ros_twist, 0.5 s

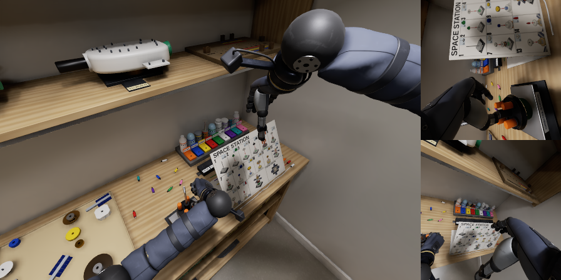R 492 -129 528, 0 0 -100, 100 0 0, 96, tips 15 -12 123, 21 106 124, 4 106 125, -13 107 122, -28 104 102. L 503 43 159, 11 58 -81, -98 22 3, 17, tips 15 -24 124, 15 -69 125, 7 -43 74, -10 -40 66, -22 -39 59. Base. Head -2 41. Camera 135 -3 775, 76 -3 -65, -3 -100 0

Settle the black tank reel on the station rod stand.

right_twist: {linear: {x: 0.000, y: 0.000, z: 0.000}, angular: {x: 0.00, y: 0.00, z: 0.00}}
right_gripper: {position: 0.096}
right_thumb: {thumb_x: 0.000, thumb_y: 0.000, thumb_z: 0.000}
right_index: {index_x: 0.000, index_y: 0.000, index_z: 0.000}
right_middle: {middle_x: 0.000, middle_y: 0.000, middle_z: 0.000}
right_ring: {ring_x: 0.000, ring_y: 0.000, ring_z: 0.000}
right_little: {little_x: 0.000, little_y: 0.000, little_z: 0.000}
left_twist: {linear: {x: 0.113, y: 0.028, z: 0.038}, angular: {x: -0.76, y: 0.24, z: -0.41}}
left_gripper: {position: 0.020}
left_thumb: {thumb_x: 0.000, thumb_y: 0.000, thumb_z: 0.000}
left_index: {index_x: 0.000, index_y: 0.000, index_z: 0.000}
left_middle: {middle_x: 0.000, middle_y: 0.000, middle_z: 0.000}
left_ring: {ring_x: 0.000, ring_y: 0.000, ring_z: 0.000}
left_little: {little_x: 0.000, little_y: 0.000, little_z: 0.000}
cmd_vel: {linear: {x: 0.000, y: 0.000}, angular: {z: 0.000}}
head: {pan: 0.00, tilt: 0.00}
